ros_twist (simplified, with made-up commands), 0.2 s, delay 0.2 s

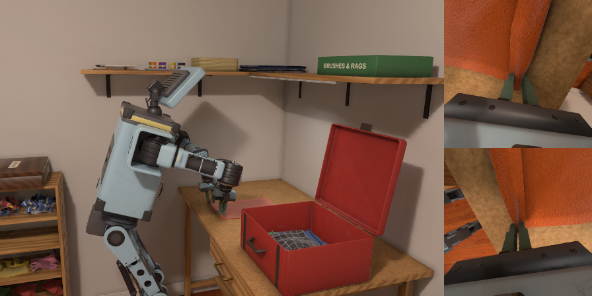R 405 -5 32, -14 0 -99, 99 -1 -14, 6. L 404 212 19, 14 -1 -99, -99 0 -14, 18. Base. Camera -112 -1792 767, 27 94 -21, 96 -27 2

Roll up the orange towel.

right_twist: {linear: {x: 0.000, y: 0.000, z: 0.000}, angular: {x: 0.00, y: 0.00, z: 0.00}}
right_gripper: {position: 0.006}
left_twist: {linear: {x: 0.003, y: 0.000, z: 0.001}, angular: {x: 0.00, y: 0.00, z: 0.00}}
left_gripper: {position: 0.015}
cmd_vel: {linear: {x: 0.000, y: 0.000}, angular: {z: 0.00}}
